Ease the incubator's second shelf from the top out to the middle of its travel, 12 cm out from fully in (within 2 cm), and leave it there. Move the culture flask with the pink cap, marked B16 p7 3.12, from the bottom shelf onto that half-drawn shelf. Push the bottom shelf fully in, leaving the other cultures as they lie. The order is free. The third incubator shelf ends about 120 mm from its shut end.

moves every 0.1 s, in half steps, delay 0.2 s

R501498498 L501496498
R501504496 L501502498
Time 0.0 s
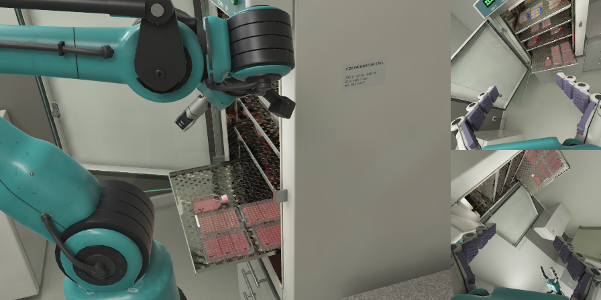C530 R489571416473554580428544446116e401524360 L355566473566552554544531416116e364506349

R501518496e501518498 L501516498e499518502
R501536496e501536498 L501536496e499536502
R501552498e501550498 L501552496e499552502
R501558498e501554498 L501558496e499556504
R501556498e501554498 L501556498e499556504
R501546496e500556500 L501546498e500554500
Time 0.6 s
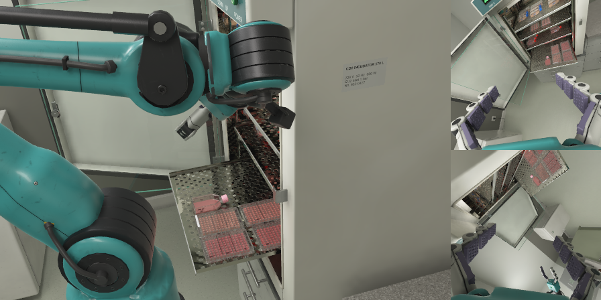C530 R489577416473554580428544446116e401531360 L355572473566552554544531416116e364513349

R501528496e498542499 Le501540498
hold
hold
hold
hold
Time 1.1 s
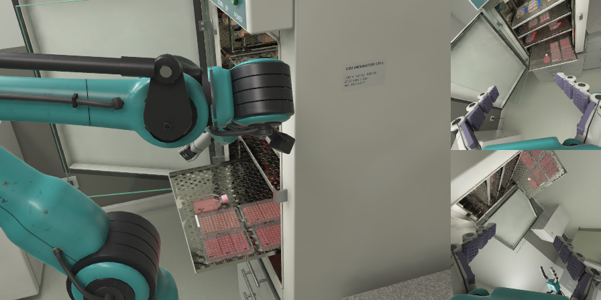C530 R489585416473554580428544446116e401538360 L355579473566552554544531416116e364520349

hold
R505508498504486495496
R510520495507472492492
R516532491507460486500
R521544488506456483497
R524554487504454478500
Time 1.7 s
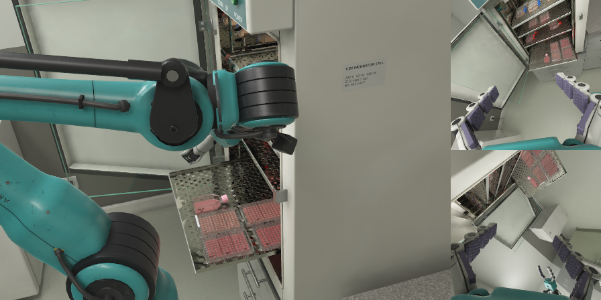C530 R489587416468553578434547441108e408533360 L355580473566552554544531416116e364520349

R523562489502454475496
R522568493501456473500
R518574496500458470497
R516576502499460468500
R513578507499462466497
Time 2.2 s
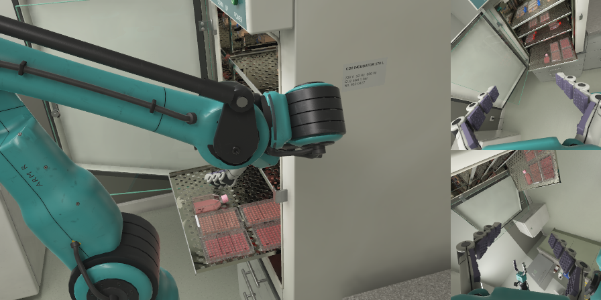C530 R494600415453558566467558425097e429523359 L356580473566552554544531416116e364520349

R507578515498464463500
R503576520498464463496
R500574525497466461500
R494570528495466460497
R491564531493468459500
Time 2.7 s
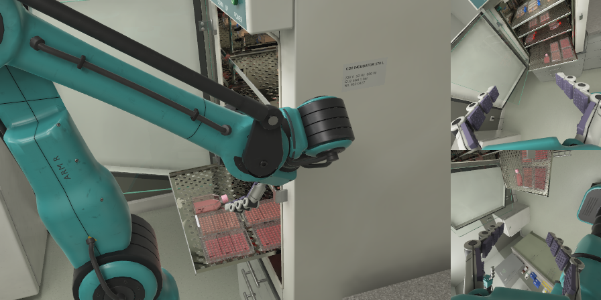C530 R496615418452569555498561421090e441520358 L356580473566552554544531416116e364520349

R489560532493468461496
R485554535491470461500
R484548534489470460497
R483542536489472458500
R480536538489472458496
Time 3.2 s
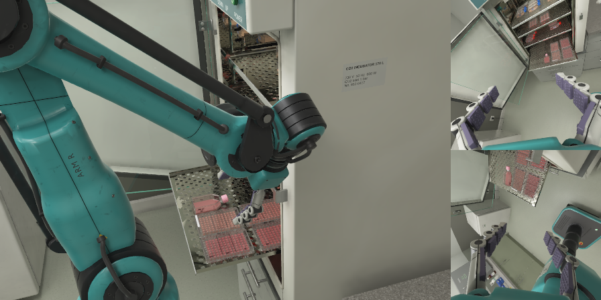C530 R494629426464585539535551422079e444520356 L356580473566552554544531416116e364520349

R481528540489472458500
R483522543489472460497
R486514546489472460500
R487508548489472458496
R488502553489474458500
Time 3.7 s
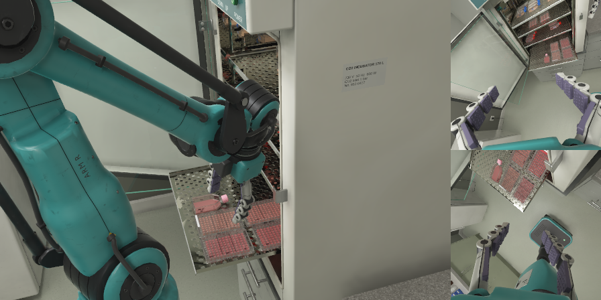C530 R490635433481594527560533427072e446520351 L356580473566552554544531416116e364520349

R489498560490474456497
R489492566492474457500
R492488571492474457496
R493484578492476457500
R494484583492476457497
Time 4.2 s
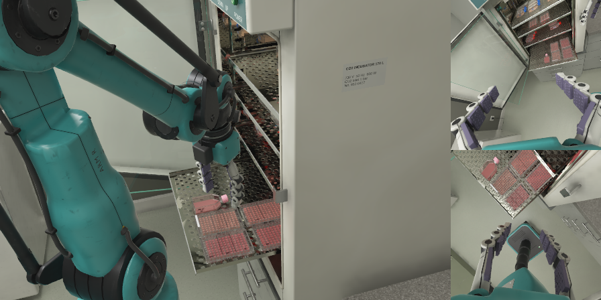C530 R488636445506598518579506439062e452520353 L356580473566552554544531416116e364520349

R494482589492476457500
R495484592492478457496
R497484597491478454500
R499488599491478454497
R500490602491478454500
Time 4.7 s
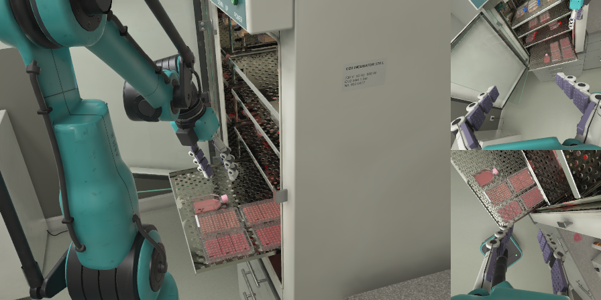C530 R487633464536592515585474454054e456519369 L356580473566552554544531416116e364520349

R500494602488480455496
R502496601486482455500
R504500601486482455500
R508504598484480454500
R511506595484480454500
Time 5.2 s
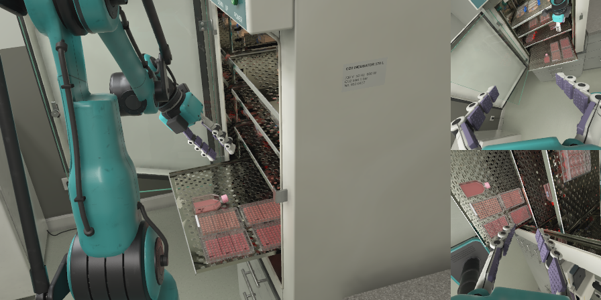C530 R487632483559580514579447468047e453525393 L356580473566552554544531416116e364520349

R517506591484480456500
R520504588482482455497
R524502583482482455500
R527500580482482455500
R531498575482480455500
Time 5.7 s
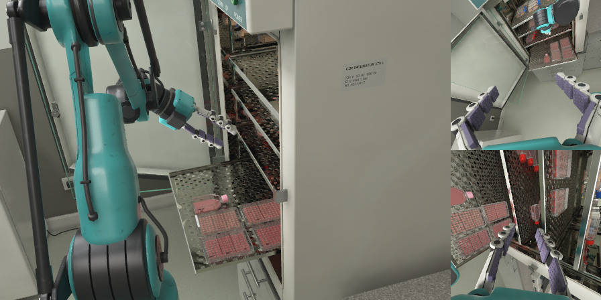C530 R490634503579559515561422485045e449536415 L355580473566552554544531416116e364520349

R535496568484480456500
R542500560484480456500
R550504550485482459500
R561510539490486469500
R569514527
